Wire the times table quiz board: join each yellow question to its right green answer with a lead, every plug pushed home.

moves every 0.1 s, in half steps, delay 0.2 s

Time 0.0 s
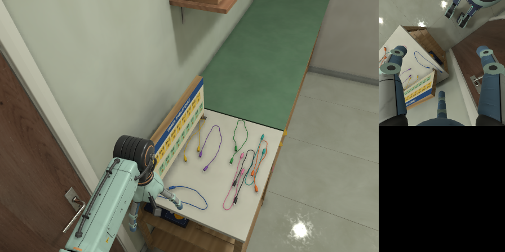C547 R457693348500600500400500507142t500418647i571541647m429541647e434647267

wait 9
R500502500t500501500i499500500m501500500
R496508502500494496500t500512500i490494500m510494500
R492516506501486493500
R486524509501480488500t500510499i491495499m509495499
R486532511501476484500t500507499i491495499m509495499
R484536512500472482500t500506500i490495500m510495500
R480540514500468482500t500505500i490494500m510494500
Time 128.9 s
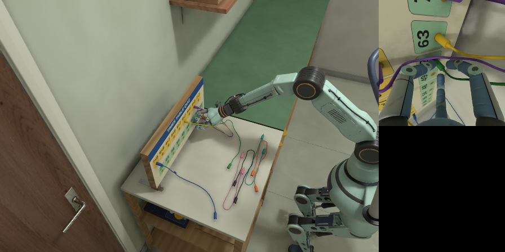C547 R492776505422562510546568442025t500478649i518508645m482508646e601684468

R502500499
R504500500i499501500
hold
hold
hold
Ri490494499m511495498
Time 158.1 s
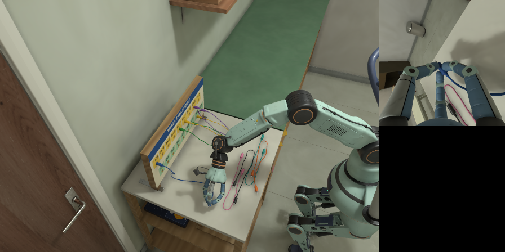C547 R503785400474568431529573561010t500485647i512502644m488502644e589691442

R486490536504538498500
R486490536505536497500
R484488536505536497500
R484490536504538500500
R484488536503538501500
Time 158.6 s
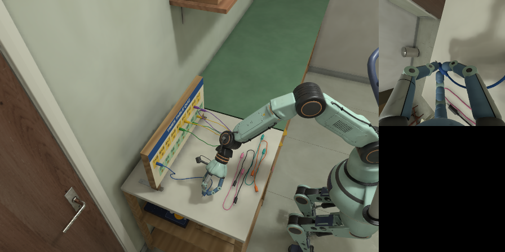C547 R498782411454571447550570550010t500485647i512502644m488502644e594683443

R486490536504536500500
R485488538504536500500
R483488539503538501500
R483490539504538503500
R484490536504538503500
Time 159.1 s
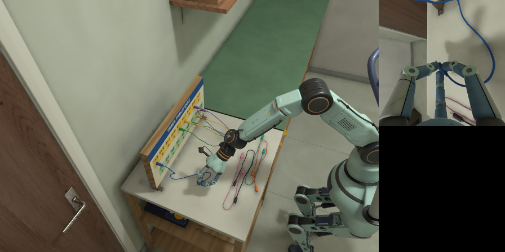C547 R493779421439572468565569532010t500485647i512502644m488502644e598678442

R484488536504538503500
R483488537504538503500
R483490537502536504500
R483490537502536504500
R483490537503538505500
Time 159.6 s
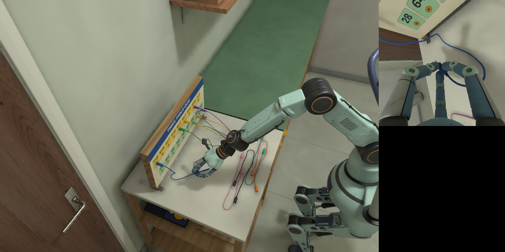C547 R489776433430571493571570509010t500485647i512502644m488502644e599676440

R482490536501538506500
R480488536501538506500
R481490538501536506500
R478492537501534506500
R465502537501526506500
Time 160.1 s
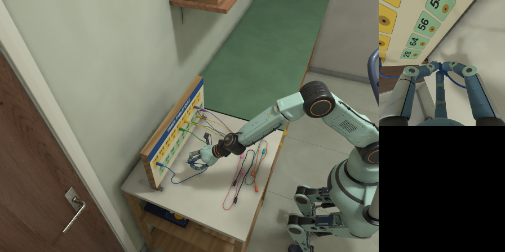C547 R484773444429568518566573485010t500485647i512502644m488502644e597678437

R452514534502516504500
R454516529501508502500
R468512517
R484504508
hold
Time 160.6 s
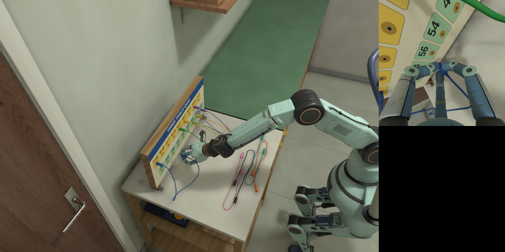C547 R474774453432566532559575472010t500485647i512502644m488502644e590687437

hold
R500500500
hold
hold
hold
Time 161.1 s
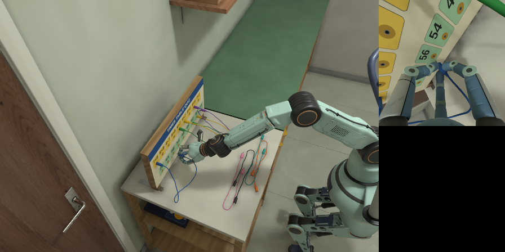C547 R472775454432565532559576472010t500485647i512502644m488502644e589689437

hold
hold
R494504505499500498500
R486508509499498498500
R486508509499498498500
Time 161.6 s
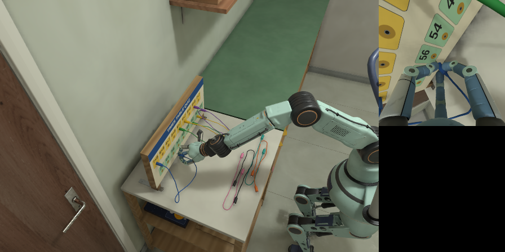C547 R472775454432565532559576472010t500485647i512502644m488502644e589689437

R487504506
R489500505
R491500504
R491500504
R489500505
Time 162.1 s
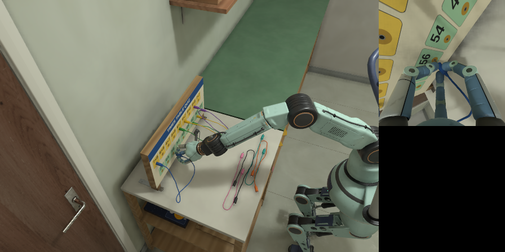C547 R469776456432566531560575472010t500485647i512502644m488502644e587693438

R489498505
R489498505
R491500504
hold
hold
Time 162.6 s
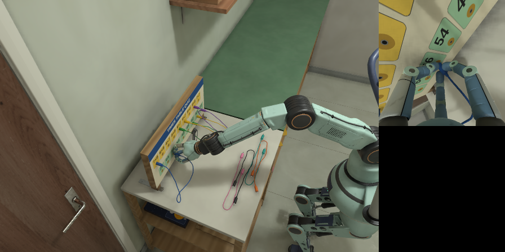C547 R466776457432566531560575472010t500485647i511503644m488502644e586695439

Rt500496500i503503499m497503499
Ri507504499m493504499
Ri508504499m492504499
Rt500495501i508504499m492504499
Rt500493501i505502500m495502500
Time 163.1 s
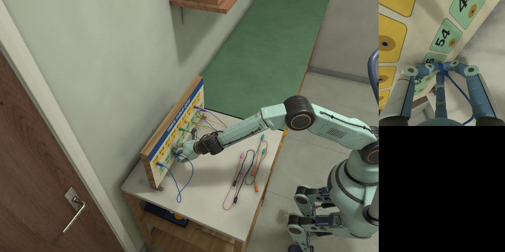C547 R466776457432566531560575472015t500484646i514505644m486504644e586695439

Rt500491502i501501501m499501501
Rt500490502i499500501m501500501
Rt500490503m502499501
Rt500490504i499499500
Rt500491505
Rt500491505
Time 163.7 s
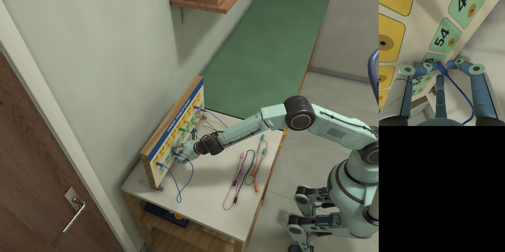C547 R466776457432566531560575472025t500481645i520508644m480507644e586695439

Rt500491505
R498500501
R509500496t500491503
R517498489t500491502
R515498490t500495499
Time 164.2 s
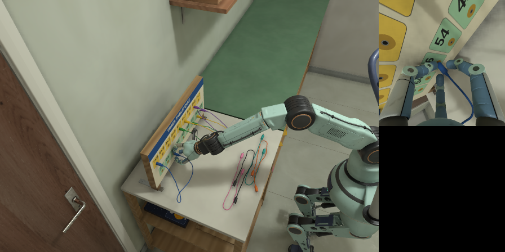C547 R467776457432566532560575472024t500481648i520507644m481507644e586695439

Rt500503497i499501501m500501500
R502500499500500500500t500506498i498501502m501502502
R500500500t500505499i498502502m502502502
Rt500503499
Ri492497501m509497501
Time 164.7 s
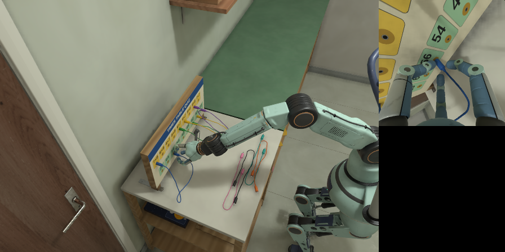C547 R469776456432566532560575472026t500478647i519508645m481508646e587692438

Rt500501500i488495497m513494496
Ri487494496m513493495
Ri487493494m512493494
Ri487493493m514493492
Ri486494492m515495492
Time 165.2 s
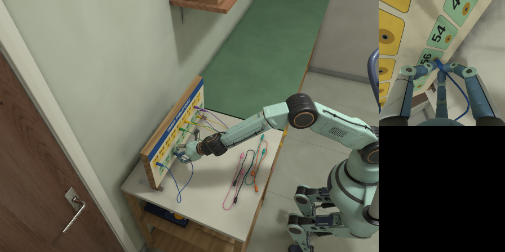C547 R469776456432566532560575472010t500481647i509505645m492503644e587692438

Rm514496492
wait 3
R491498504
R484496508
R479496512
R476496514
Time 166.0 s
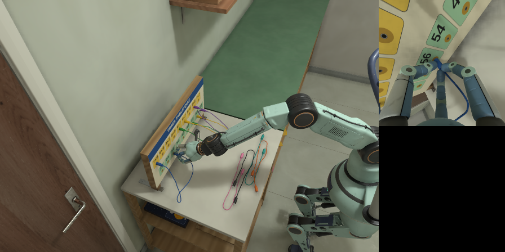C547 R469776456432566531560575472008t500481647i509503644m492502644e587693438

R474496515m513493492
R469498515
R471502514i488491493m511492493
hold
hold
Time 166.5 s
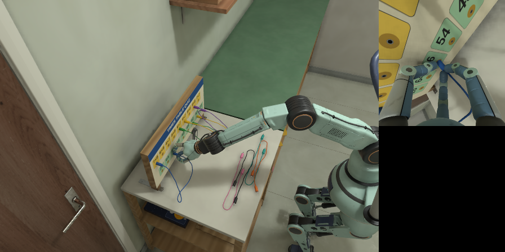C547 R467775457433567531561574472014t500481647i509510645m493510645e586695439

hold
R492506506t500497500i510501502m487503502
R504506500i512502502m485503503
R504506498t500498500i514502502m483503503
R504502498i509500501m491500501
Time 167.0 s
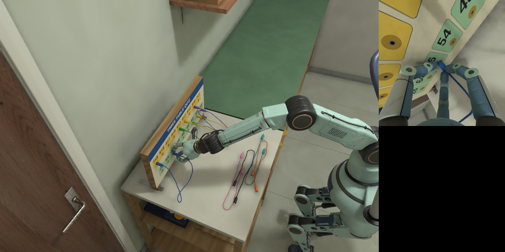C547 R467775457433567531561574472016t500480647i510511645m492511645e586695439

R505498497i501499500m500498500
R507496497i498499500
R513490494i497499500m503499500
R522482490
R536476483
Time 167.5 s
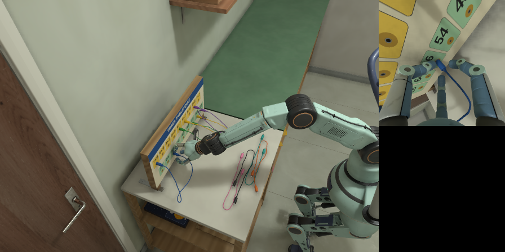C547 R468775456432566532560575472031t500478647i521512647m479511647e587693438

R547470477
R556468473
R563470469
R565472469
R561474470
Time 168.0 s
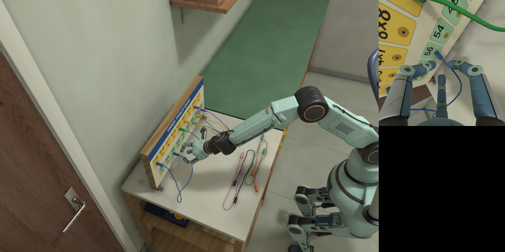C547 R478768451432566531560575472029t500478647i519511647m480511647e595682437

R554476474
R547480477
R534486483
R523492489
R511496495
